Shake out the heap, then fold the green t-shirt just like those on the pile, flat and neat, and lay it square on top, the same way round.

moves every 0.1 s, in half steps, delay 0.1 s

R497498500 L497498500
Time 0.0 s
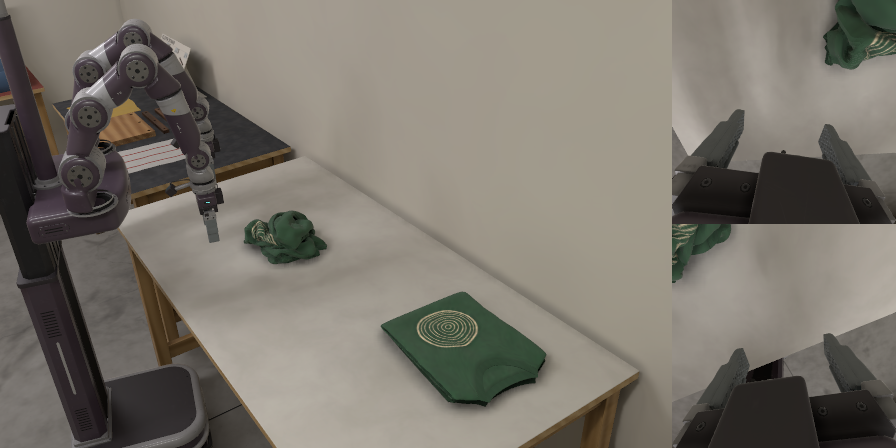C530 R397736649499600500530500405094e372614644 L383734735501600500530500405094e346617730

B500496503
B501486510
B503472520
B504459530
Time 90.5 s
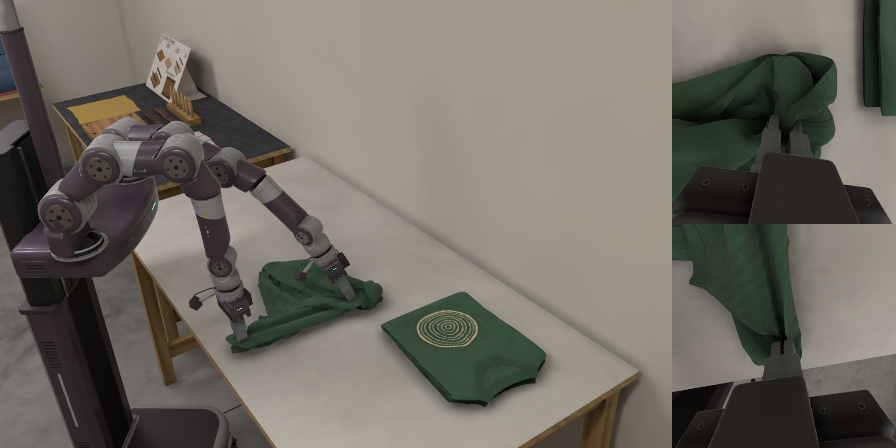C530 R422774579506600500554497416003e405648579 L494779626546588490525477406013e415687650

R480498489
R482498489
R482498489
R482498489
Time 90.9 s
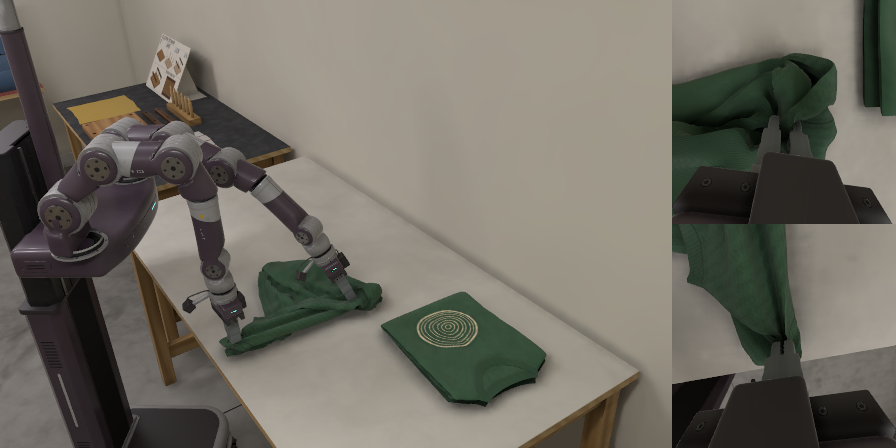C530 R418774576505600500554497416003e405647576 L494779626546588490525477406013e415687650

R484498488
Re446510496
Re449510502
R497498500e450510504
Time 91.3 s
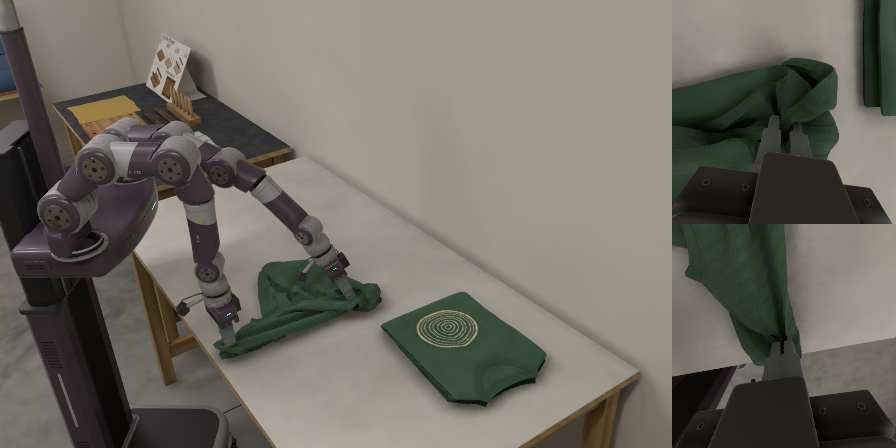C530 R416774574506600500554497416003e404647575 L494779626546588490525477406013e415687650

Re450510504
hold
hold
hold
L498498501500500500493
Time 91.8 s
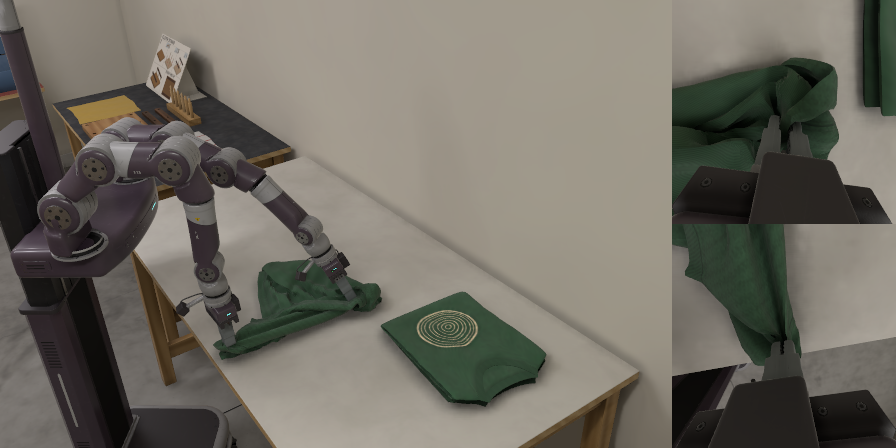C530 R415774574505600500554497416003e404647575 L494779626546588490525477406013e415687650

L498498501500500500493
hold
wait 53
R501468510 L498464510499498498500
R501438520500502497500 L498432515500496497500
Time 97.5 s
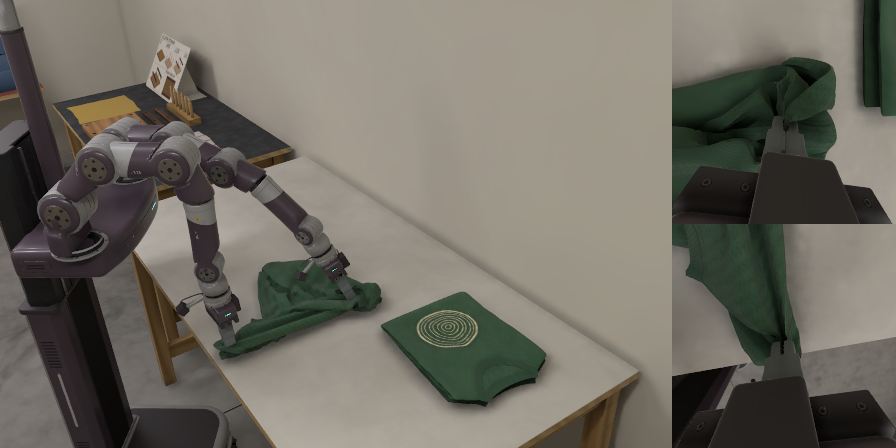C530 R415773574505600500554497416003e403645576 L494779626545589490525477406005e415684650

R501426526502500496500 L499416520500496497500
R501426526502500496500 L499416520499496498500
R501426526502500496500 L500418521499496498500
R501430526 L500420521499496498500
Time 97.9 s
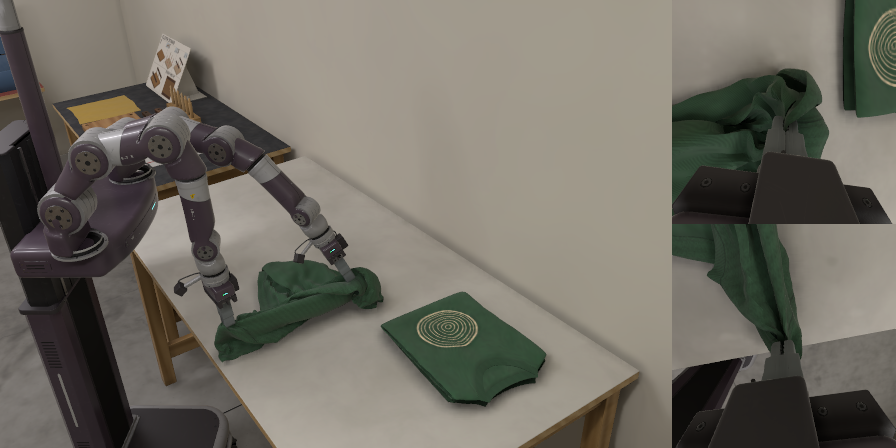C530 R417757579509600501554496416003e398629580 L494761630548587490527475407005e415666652

R501432523500500497500 L500424521499496498500
R497444521 L500428518
R496468514502500499500 L499448514500498500500
R497490505 L498476507
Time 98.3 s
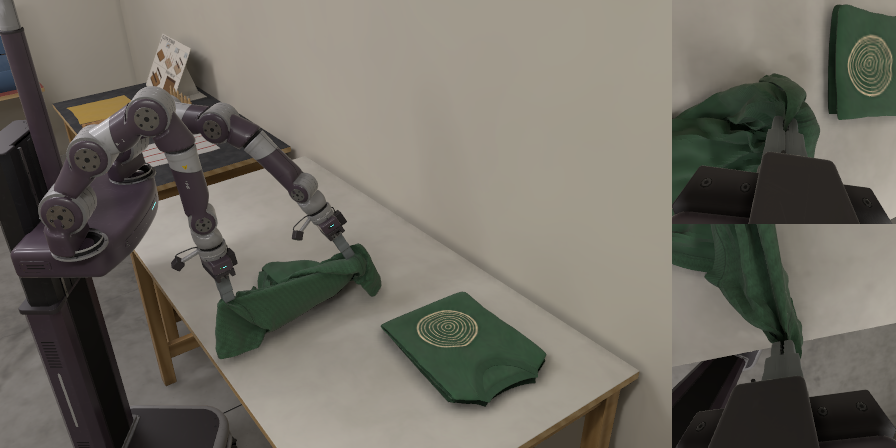C530 R417744584511599500554494416003e393619583 L495746634549587491529474408005e413654655

hold
hold
hold
hold
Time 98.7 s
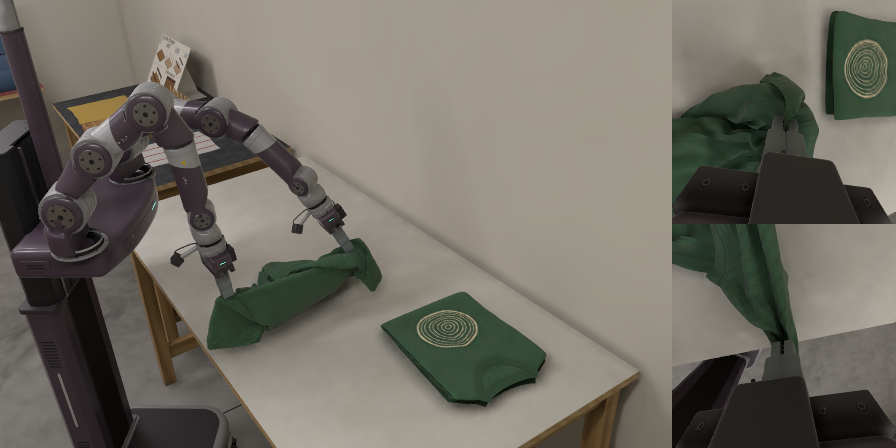C530 R417744584511599501553494416003e393619583 L495745634548587491529474408005e413654655

hold
R495498504 L497496500
R497498503
L498496501
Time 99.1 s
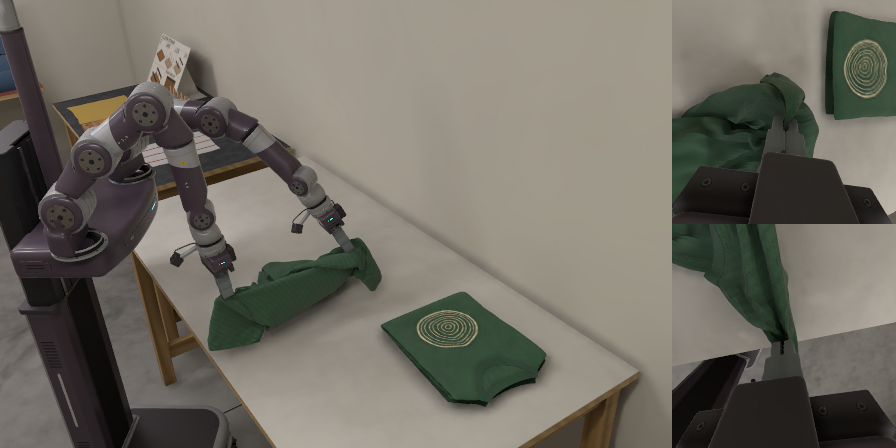C530 R417744584511599501554495416003e394619583 L495745634548587491529474408005e413653655

hold
hold
hold
hold
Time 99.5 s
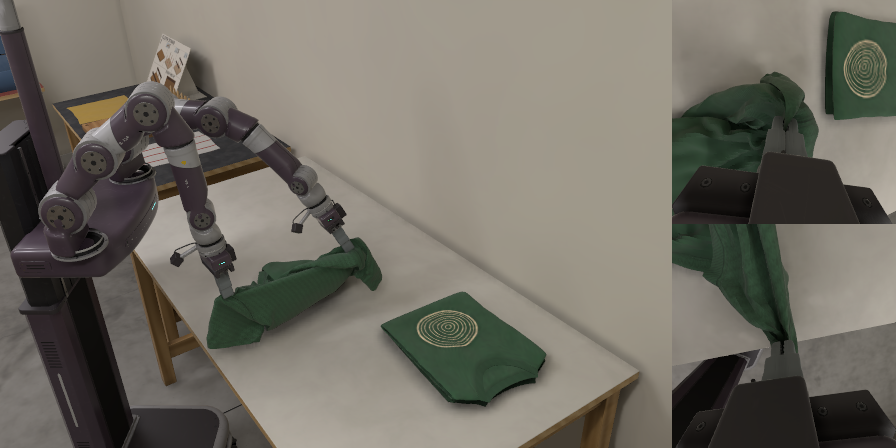C530 R417744584511599501554495416003e394619583 L495745634548587491529474408005e413653655

hold
hold
hold
hold
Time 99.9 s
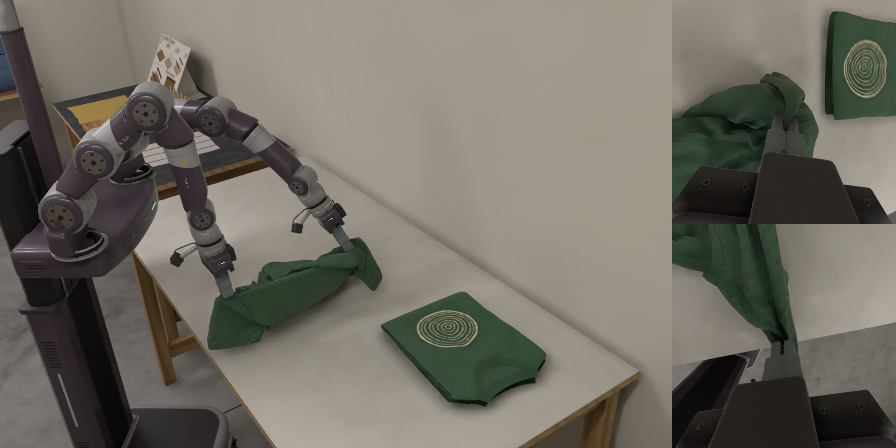C530 R417744584511599501554495416003e394619583 L495745634548587491529474408005e413653655

hold
hold
hold
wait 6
R496498501 L498496501
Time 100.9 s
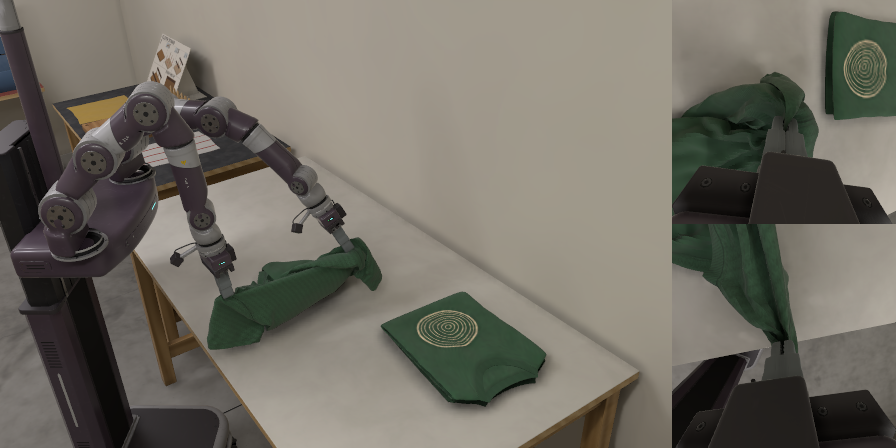C530 R417744584511599501554495416003e394619583 L495745634548587491529474408005e413653655

R495486504498500501500 L498486504500498497500
R496476511501500502500 L499474508
R496470517501500502500 L499468511
R495470515 L498466513499498498500
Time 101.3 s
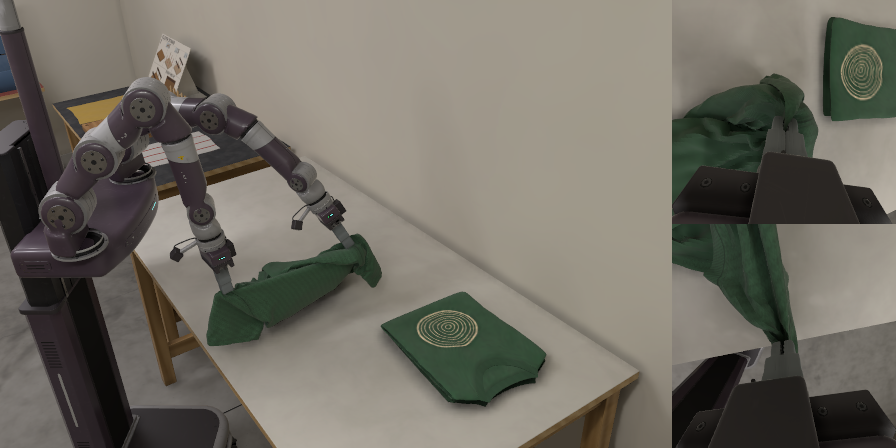C530 R417740586511599500553495416003e391615585 L495741636549587491530474408005e412650656

R496468514 L501464513
R497450521501500504500 L502450517499496498500
R497434530 L503430524497496497500
R496426532500500506500 L500422527499496496500
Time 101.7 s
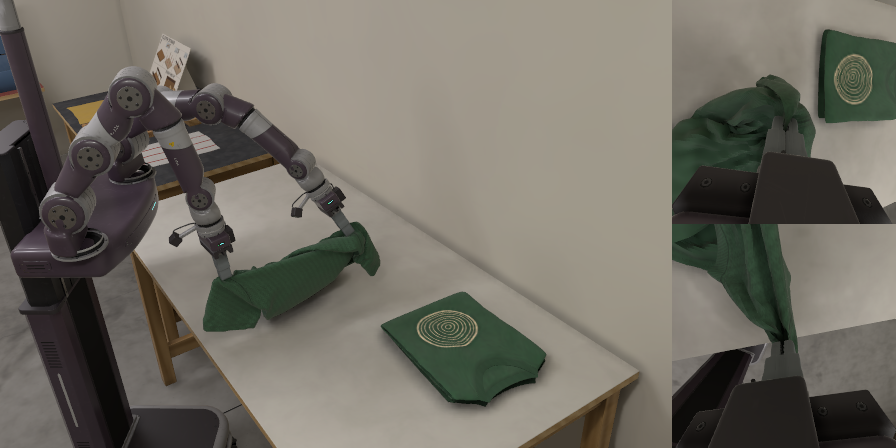C530 R417727591508600501554497416003e382608586 L495728640551585491532472410005e409642658

R495424531 L500422527499496496500
R498424531501500502500 L501422528499496496500
R499426530503500497500 L502420527499494496500
R501426528506500492500 L503420524501494492500
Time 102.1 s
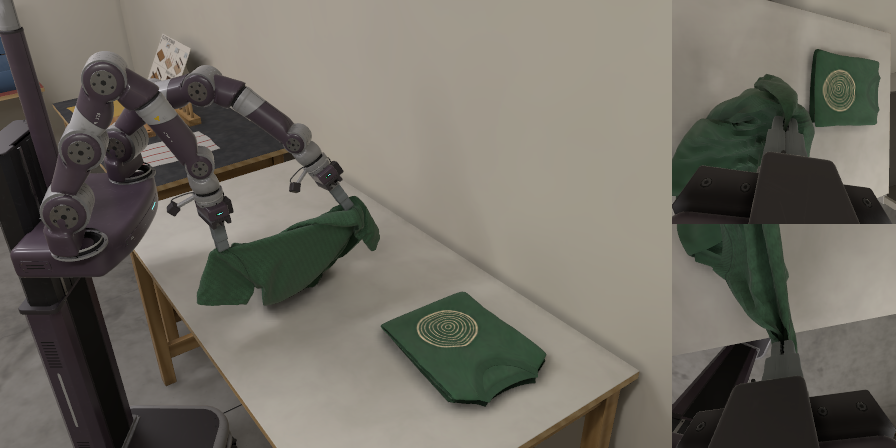C530 R417711598509600502554497416003e369601587 L496711646555583492534469411005e405632662

R502426527507500486500 L503420524499494487500
R501426526507500483500 L500420527499492487500
R500426527508500485500 L501420528499492487500
R502426527508500485500 L502420527501492486500
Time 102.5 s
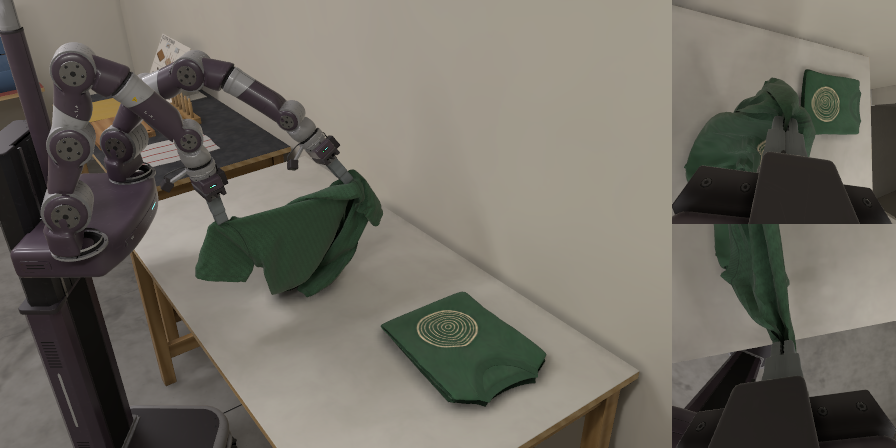C530 R417697603520598507553495416003e354596585 L496696651562578494535466413005e398623665

R504424526507500483500 L504422526501492486500
R501424526507500483500 L503422524499494487500
R501424526508500485500 L501420526499494487500
R500424524507500486500 L498418525499492487500
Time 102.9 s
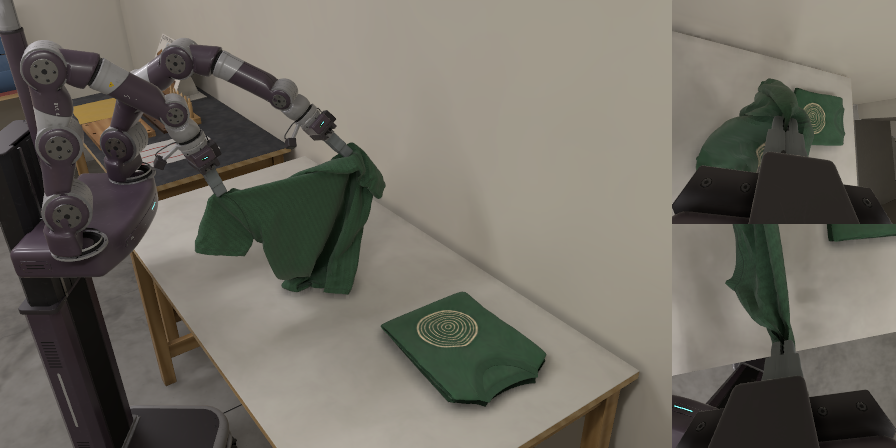C530 R418681609531594512552493415003e342594582 L497679657569572498536462415005e392616667

R500422524507500483500 L500420524499492487500
R500422524510498481500 L500420524502494487500
R501420526513498481500 L500418524507496486500
R501420526515498481500 L498418523507498486500
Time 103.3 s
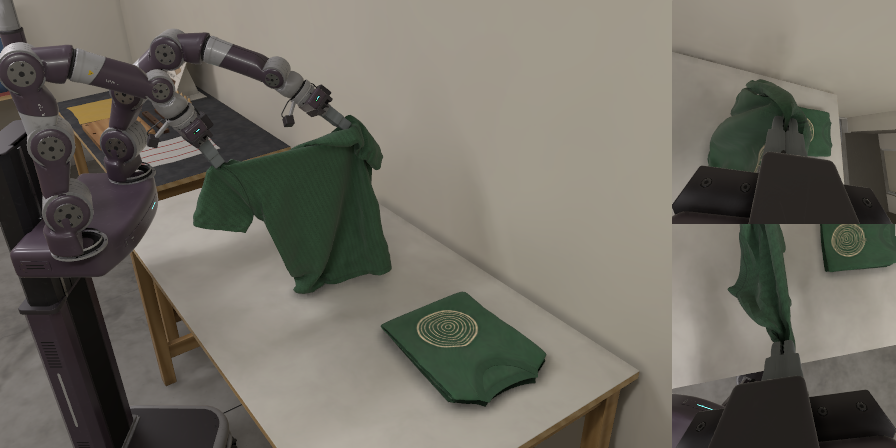C530 R419664614544588518552492415003e332594579 L497662662576565502536460416005e386611669

R500420524515498481500 L497420524507498486500
R497418524514498480500 L497420524507496486500
R497418524514500480500 L498418523507496486500
R498420523514500480500 L497416521507498486500
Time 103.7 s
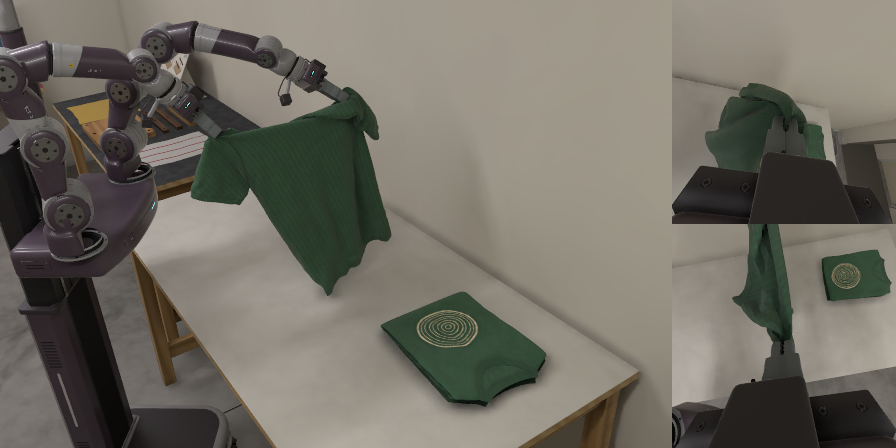C530 R419646620556578528552493415003e324595575 L497645667582557506534461415005e381607671

R498418523515498481500 L497418521507498486500
R496418522515498481500 L497418521507496486500
R496416522514498480500 L497418521505496488500
R496416522514498480500 L497418521505498488500
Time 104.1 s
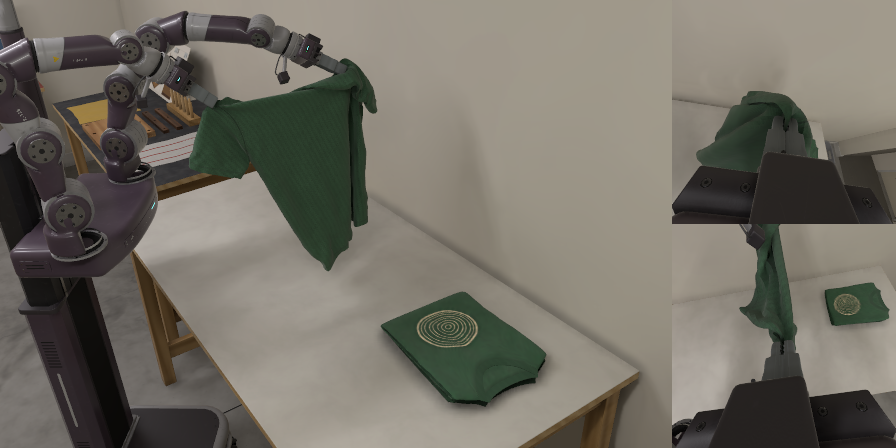C530 R419626625567564537552495415003e320596572 L496625672587548511532461413005e378604672

R496422520514498483500 L496424520505498488500
R496452511508500488500 L496452511505498490500
R495482504 L497484505
hold
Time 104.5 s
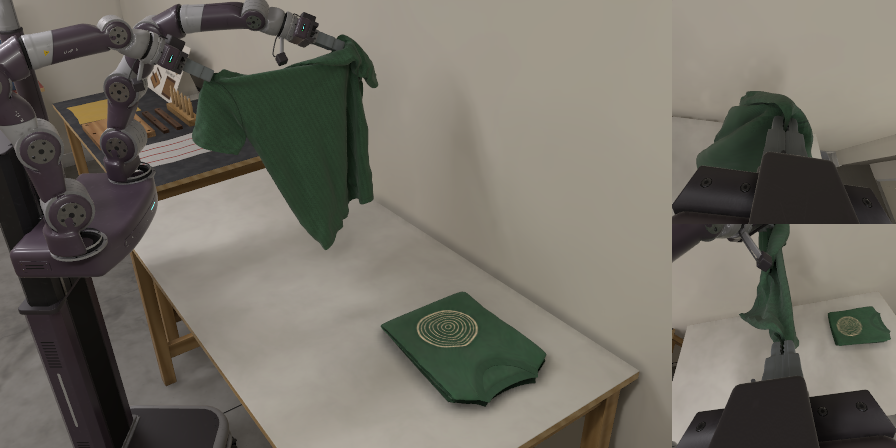C530 R419618628572557540552496414003e318597570 L496617674589543512531462413005e376603672

R499500498 L499498498
hold
hold
hold
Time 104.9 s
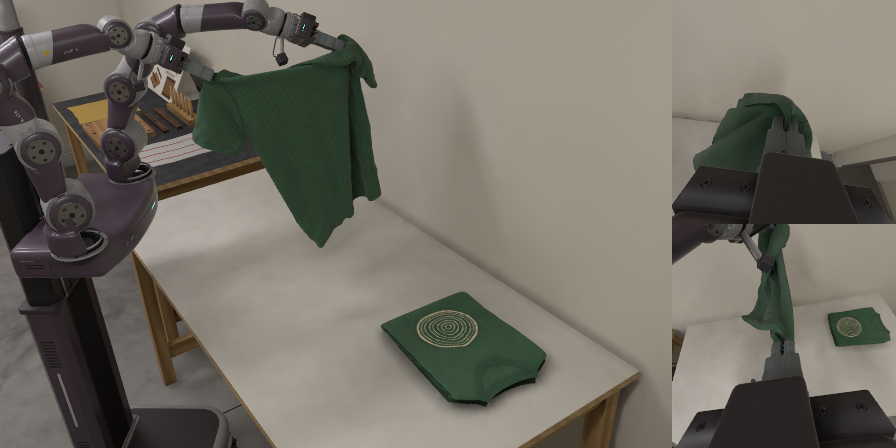C530 R419618628572557540552496414003e318597570 L496617674589543512531462413005e376603672

hold
hold
hold
hold
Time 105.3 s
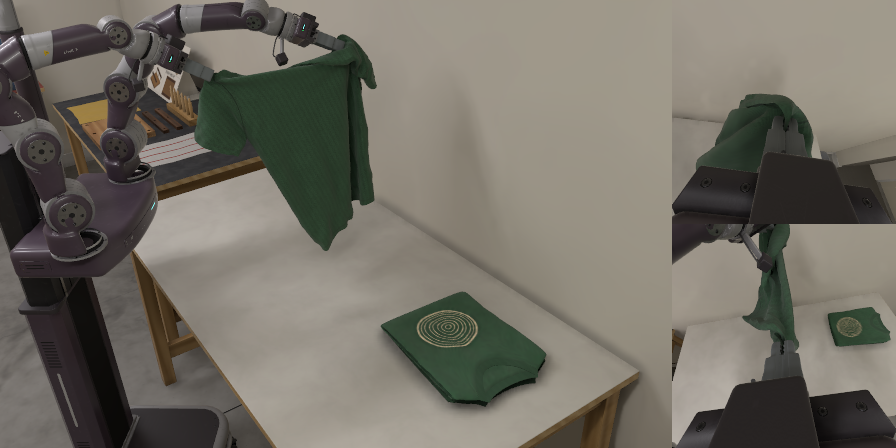C530 R419618628571557540552496414003e318597570 L496617674589543512531462413005e376603672

hold
hold
hold
hold
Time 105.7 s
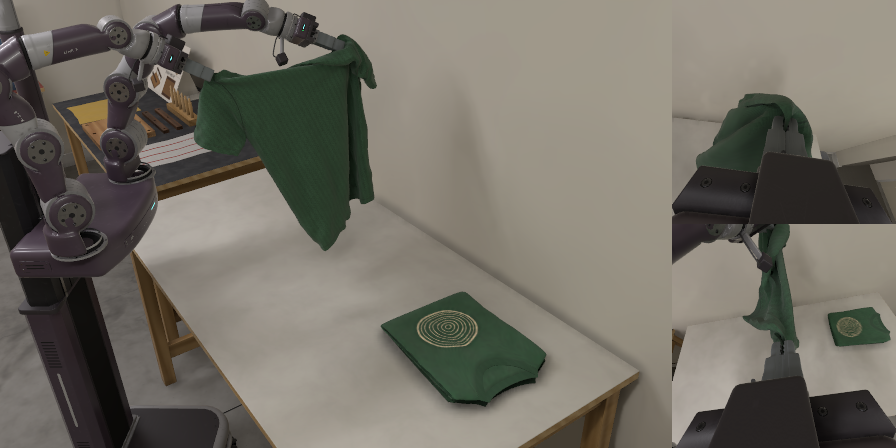C530 R419618628571557540552496414003e318597570 L496617674589543512531462413005e376603672

hold
hold
hold
hold
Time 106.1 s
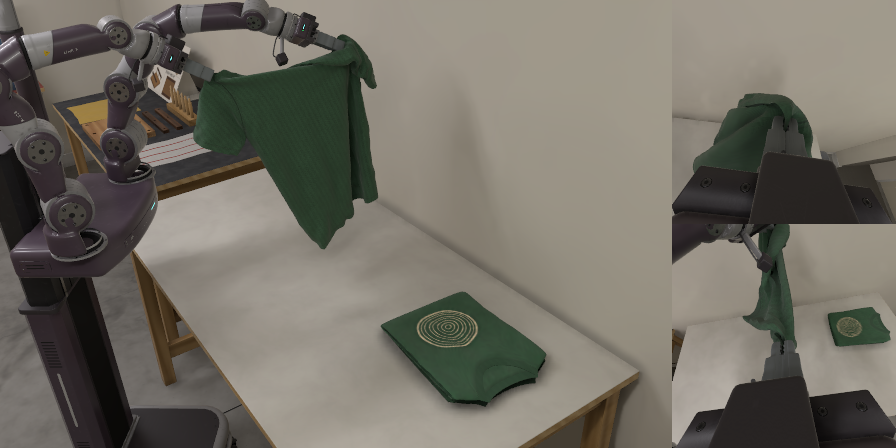C530 R419618628571557540552496414003e318597570 L496617674589543512531462413005e376603672

hold
hold
hold
hold
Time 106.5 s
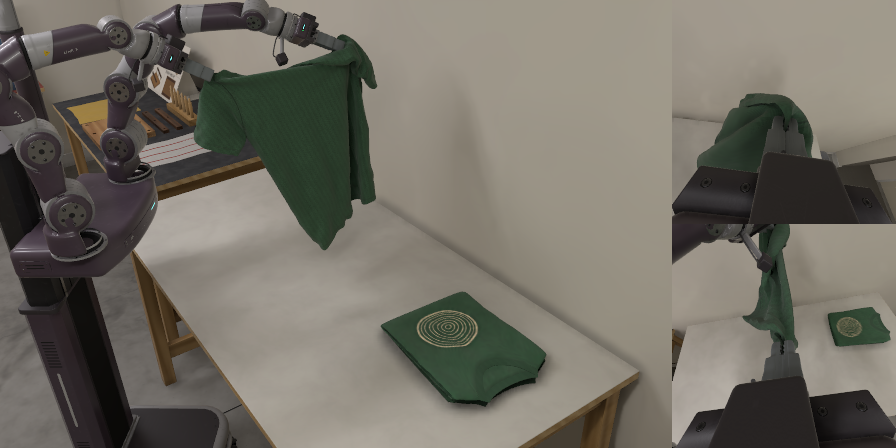C530 R419618628571557540552496414003e318597570 L496617674589543512531462413005e376603672

hold
hold
hold
hold
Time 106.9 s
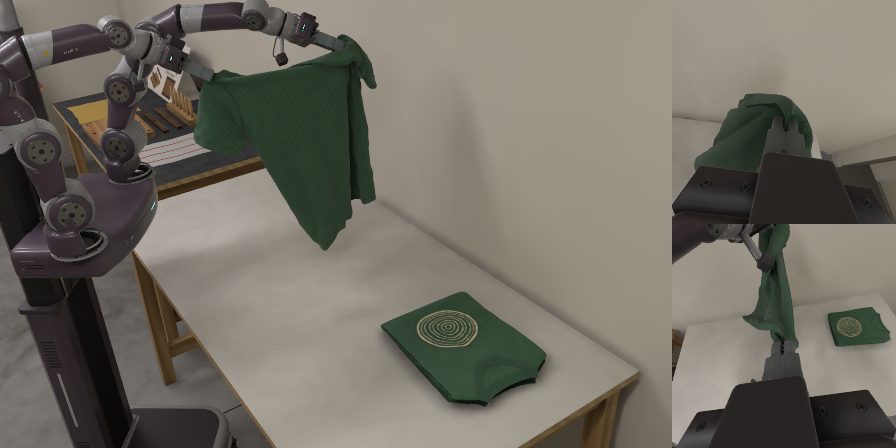C530 R419618628571557540552496414003e318597570 L496617674589543512531462413005e376603672

hold
hold
hold
hold
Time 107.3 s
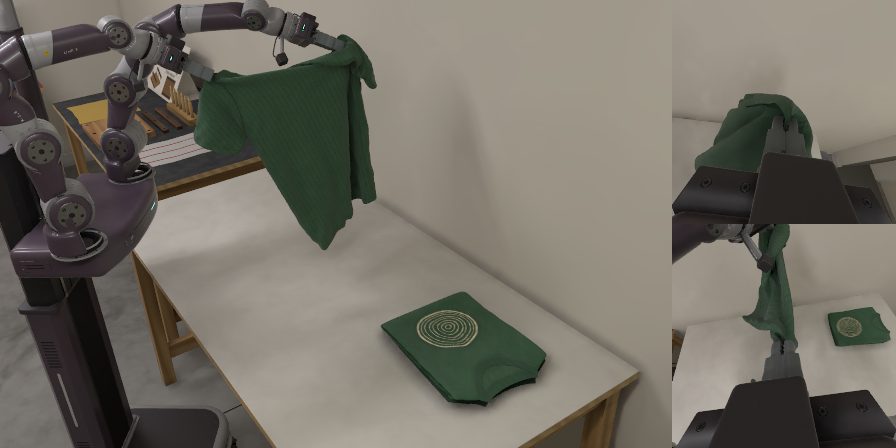C530 R419618628571557540552496414003e318597570 L496617674589543512531462413005e376603672

hold
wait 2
R532546448500498500500 L533542447
R564586399 L562584398
R556564412502502499500 L554572413
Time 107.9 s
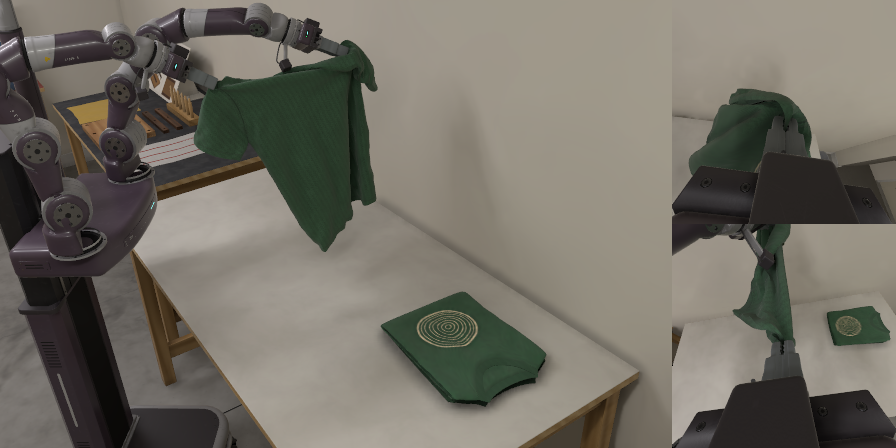C530 R425628618571557542553496415003e318596576 L502626664589544513531462413005e384608668

R522518465 L519522467
R466462543 L467458545
R422416602497500500500 L426412604
R432424586 L433422590
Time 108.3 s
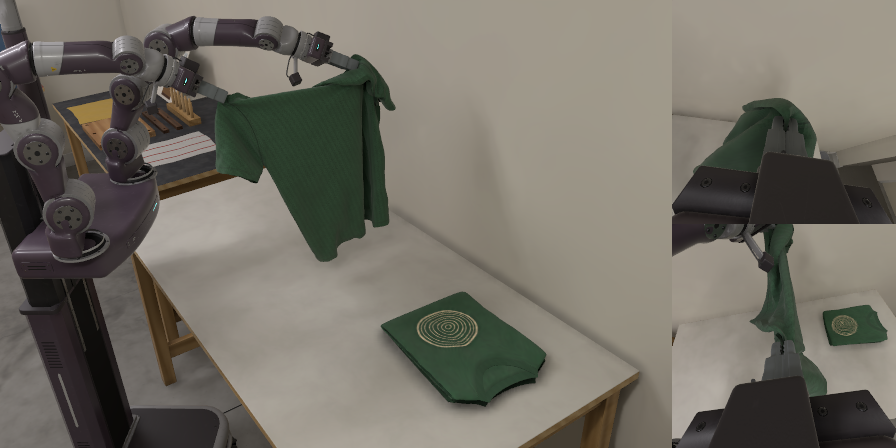C530 R420620626571557541552495415003e317597572 L497618672590543513530462413005e378605670

L475470535
R532534461501500502500 L534536460
R575584400 L575586397
R565572404 L563578405
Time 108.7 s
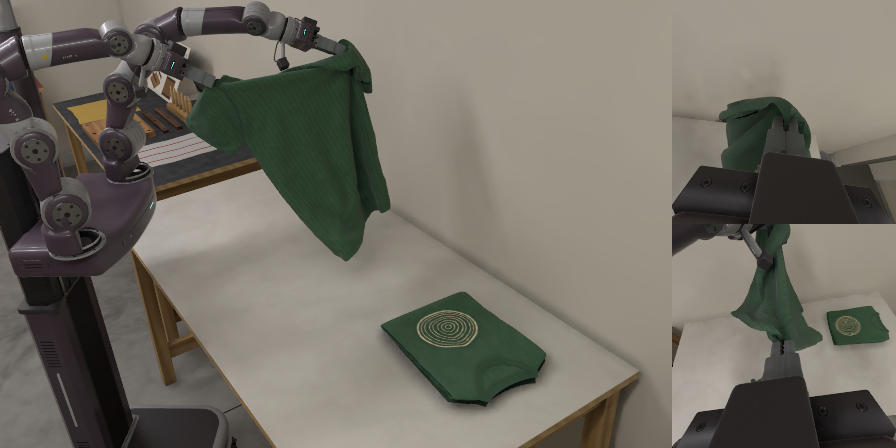C530 R425627619571558541553496415003e318596576 L502625665589544512531462413005e383608668

R526528454502502499500 L524530458
R469470535 L469464535
R424418601497500500500 L428412600
R428420594499500498500 L430416599
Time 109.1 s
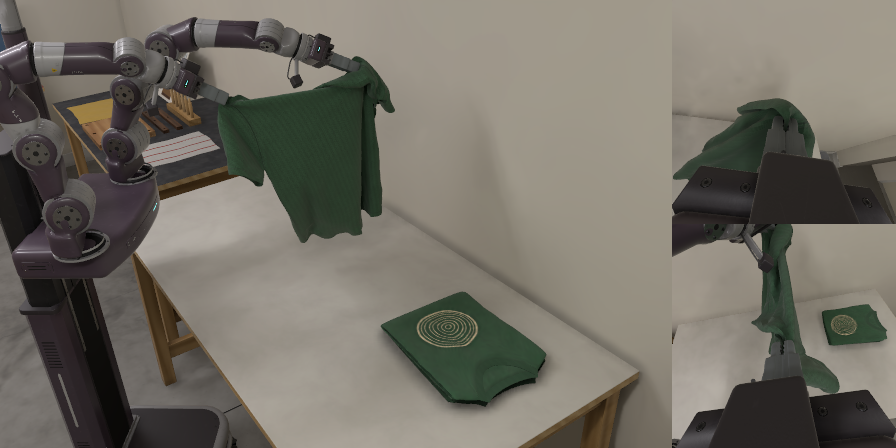C530 R423623622571558541552496415003e317596573 L500622668589543513531462413005e379605670

R467458545 L467460547
R515500487 L515504487
R545526442 L547528441
R546526431 L549526431
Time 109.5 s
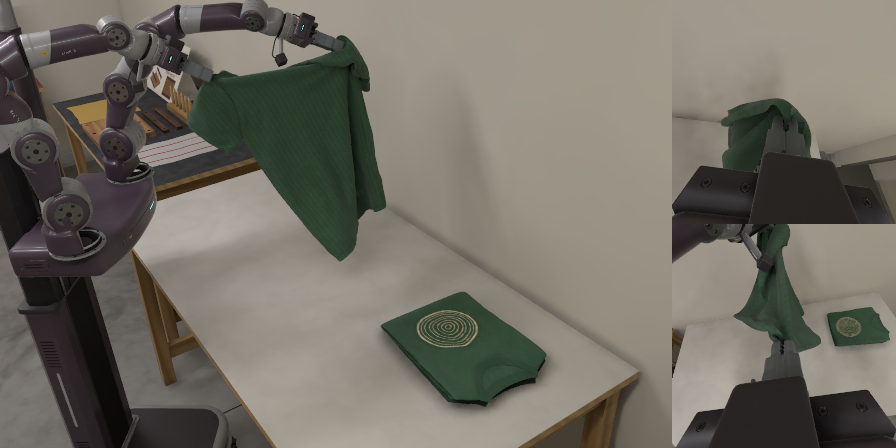C530 R422621623571557541552496415003e318596573 L499619669589544512531462413005e380605670

R532508445 L532510445
R512498471 L512496471
R498496491
L496496501
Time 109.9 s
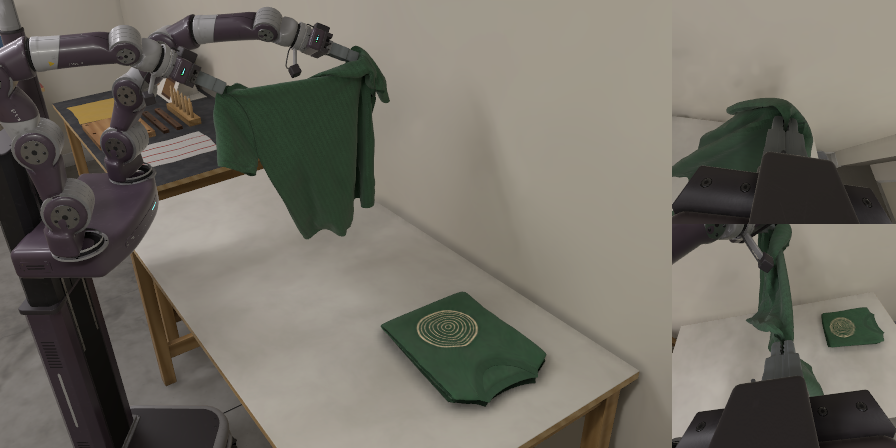C530 R427622615571557541552496415003e319596577 L504621661589543513531462413005e386609667

hold
hold
L499498498
hold
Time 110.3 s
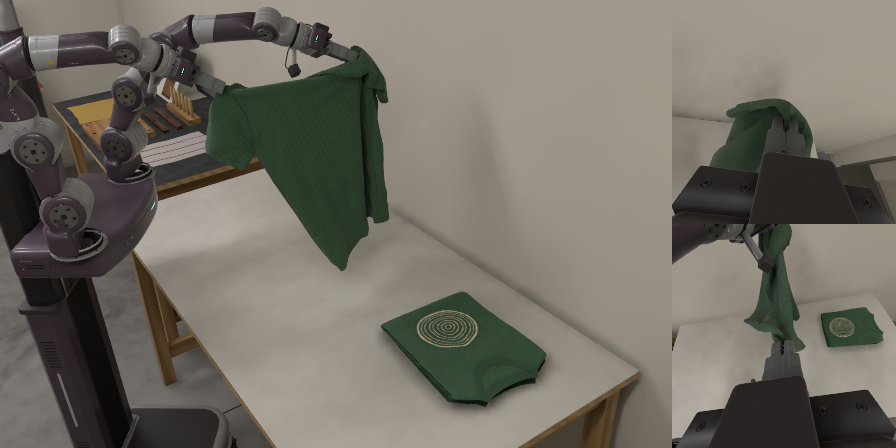C530 R428622615571557541552496415003e319596577 L504621661589543513531462413005e386609667

hold
hold
hold
L498498501
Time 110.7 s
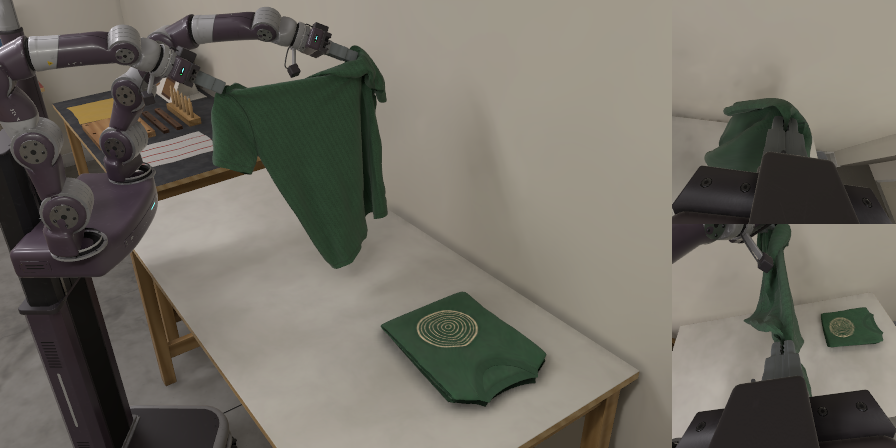C530 R427622615571557541552496415003e319596577 L504621661589543512531462413005e386609667

L501498502
hold
hold
hold
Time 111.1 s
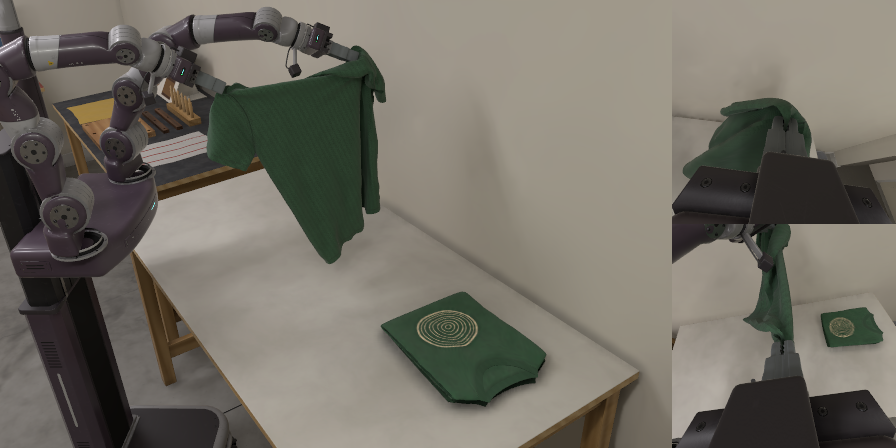C530 R428622615571557541552496415003e319596577 L504621662589543512531462413005e386609667

hold
hold
L497498500
hold
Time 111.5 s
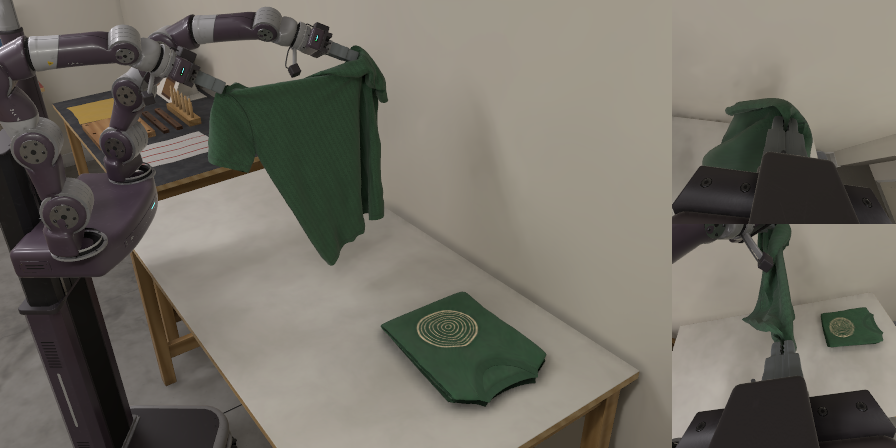C530 R428622615571557541552496415003e319596577 L504621662589543512531462413005e386609667

hold
hold
hold
hold
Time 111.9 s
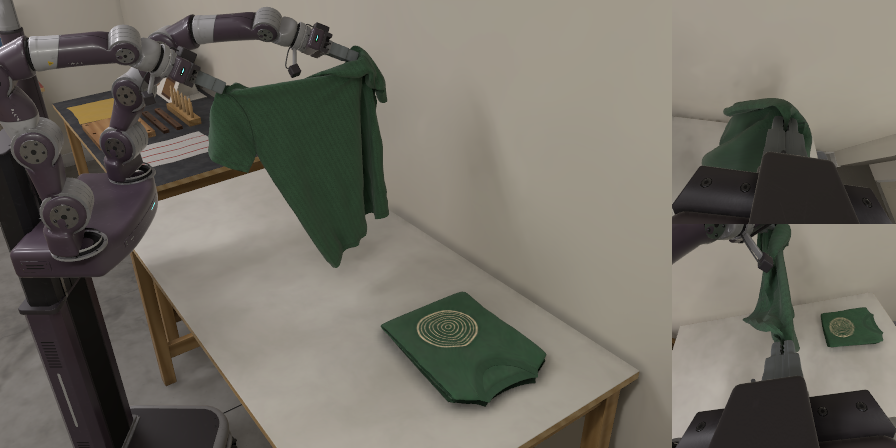C530 R428622615571557541552496415003e319596577 L504621661589543512531462413005e386609667

R512502474494504500500 L513500475497502497500
R528508449489506499500 L528504449493504495500
R534512439484506500500 L534510439492506494500
R535516437482508500500 L534512439491508492500
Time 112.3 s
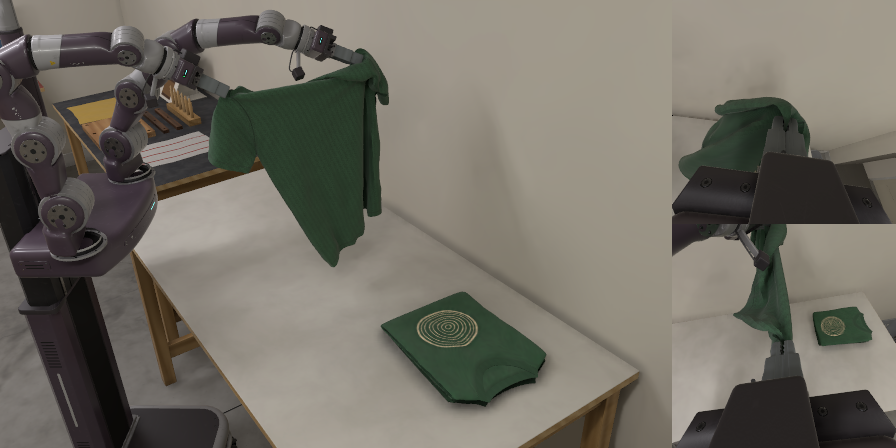C530 R433624606572560535550490414003e322595579 L509622653591542508527458413005e391613663

R531522441479510497500 L532516443489508491500
R525528446476512497500 L525522449486508491500
R512536465477510501500 L512532468488508492500
R501542486481508509500 L502540490492508497500
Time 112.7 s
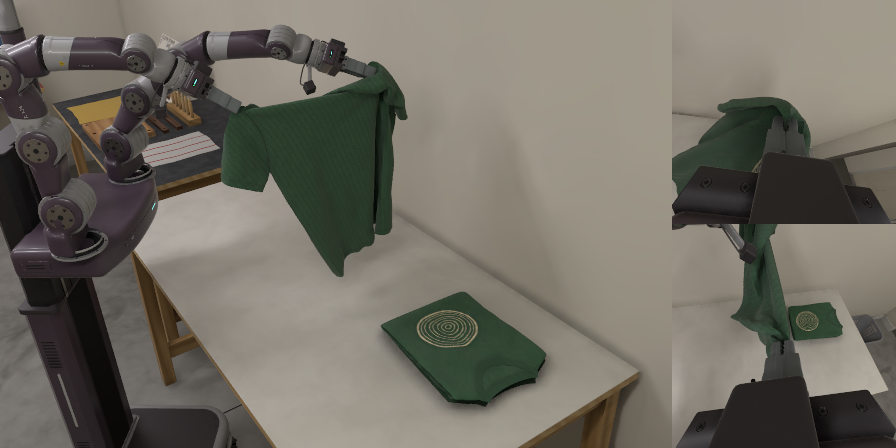C530 R439632595574565518543476413003e326594580 L515630642593537499519449416005e395618660

R485548513491504514500 L488546516497504505500
R474550534499500517500 L476548537502498511500
R467548542502498517500 L470546545505496512500
R466548543502498517500 L470548545505498512500
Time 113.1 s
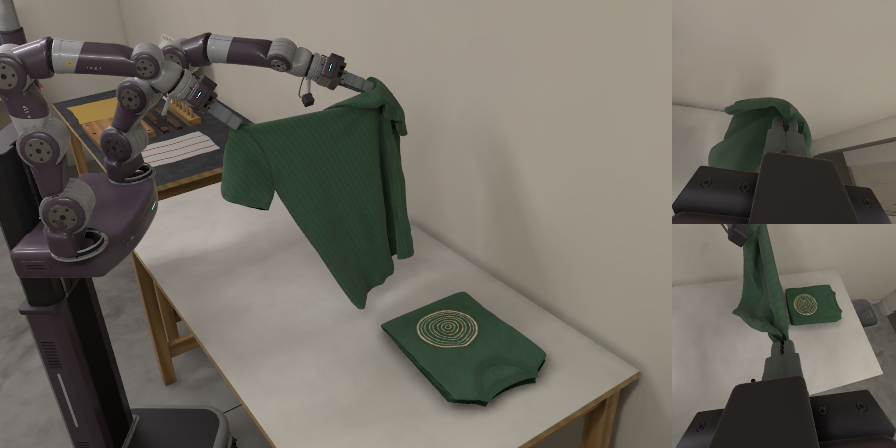C530 R435641601566573517546478414003e328594579 L512639648590543499523451416004e392615663

R467548542502498517500 L470548545505498514500
R469548540502498517500 L472548543503496516500
R468550539502498517500 L473550542503496516500
R468550539502498517500 L472548541503498513500
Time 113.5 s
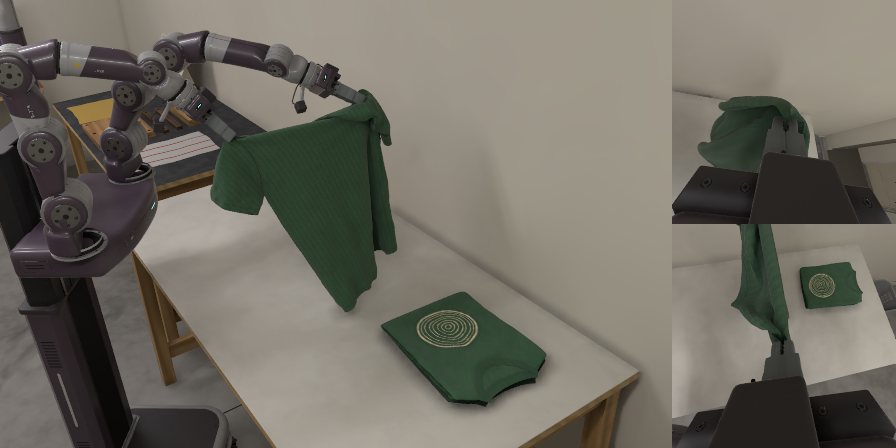C530 R428654611555581518549486414003e330594579 L506651658585553503530457415004e389613667

R468548539500498516500 L470548542503498513500
R466550540500496516500 L470548542503498513500
R467548542500496516500 L470546542502498514500
R469548540502498517500 L469546540502498514500
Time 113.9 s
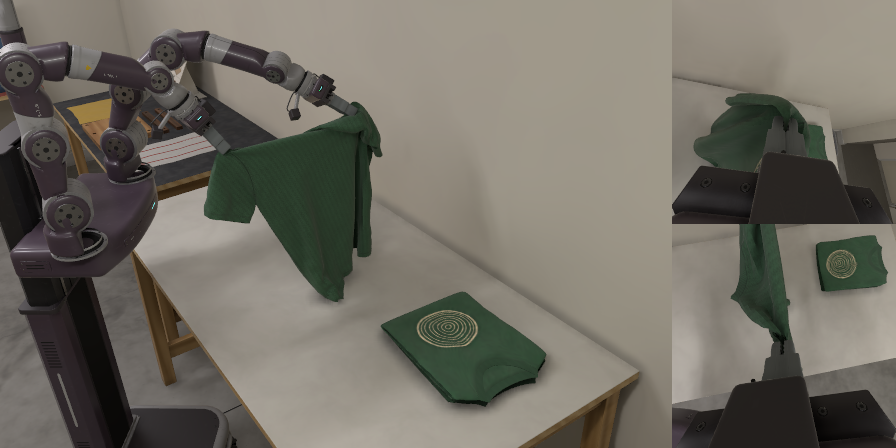C530 R422663618547586519552491415003e334594580 L500661666580560504534461415004e387612670

R468550539502498517500 L470548542505496514500
R468548539500498516500 L472548541505496514500
R468548539500498516500 L470546542503498513500
R466548540500498516500 L470546542503498513500
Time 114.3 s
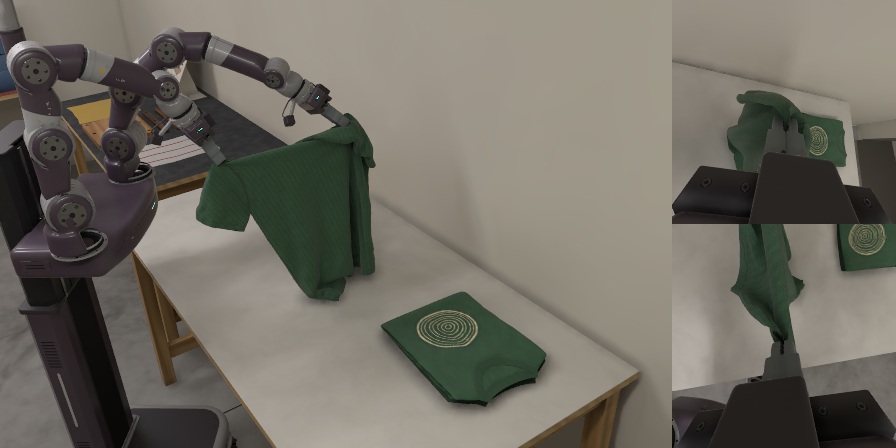C530 R415676628534592519553498415003e340594583 L494673677572569507540468414004e386612673

R466548540499498514500 L470546542502498511500
R469548540498500513500 L470546539502498511500
R470548539495500512500 L470546539502498511500
R469548538495498512500 L469546540504498510500
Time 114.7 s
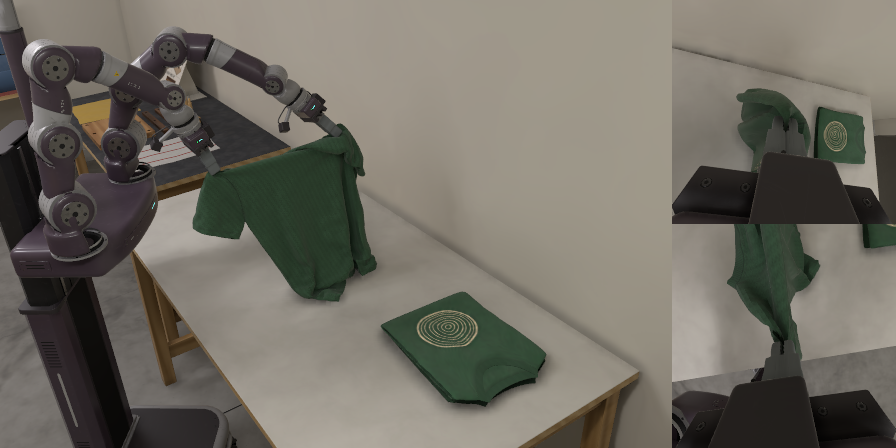C530 R409685636527595517554500416003e347595589 L489683684566574509543472414004e387612677

R469548538495498512500 L470546542504498510500
R469548538495500512500 L472544541501498510500
R468546539496500511500 L470546539501498510500
R468546539496500511500 L469546540504498510500
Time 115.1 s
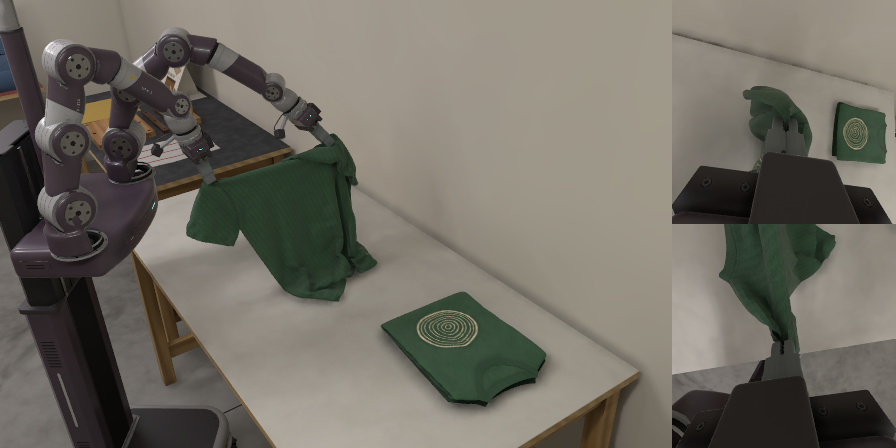C530 R403696644519597512554501416003e353598598 L483694693560579510546476414004e388614680

R469548538496500511500 L470546539504498510500
R469548538498498513500 L470546539504498510500
R470546539496498514500 L470546539504498510500
R472544535496500511500 L473542536502498509500
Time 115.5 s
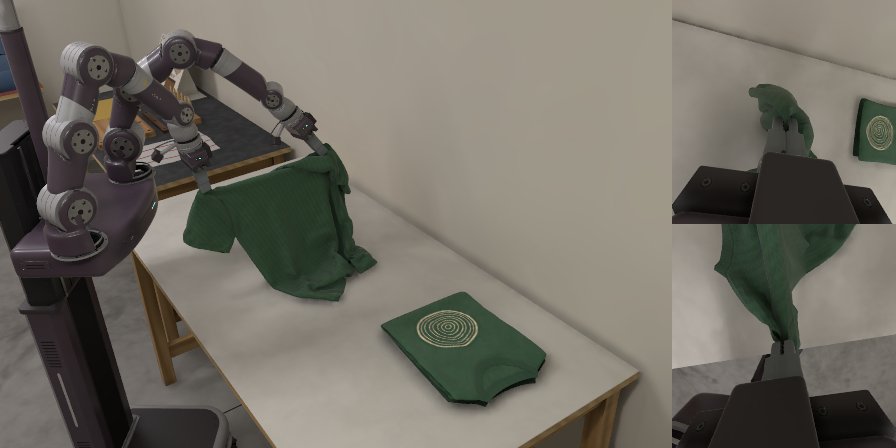C530 R397707653510599509554502416003e359602608 L477704702554583513549482414004e390616684

R482528521498500507500 L481524524
L490506506500500503500
hold
L499496496
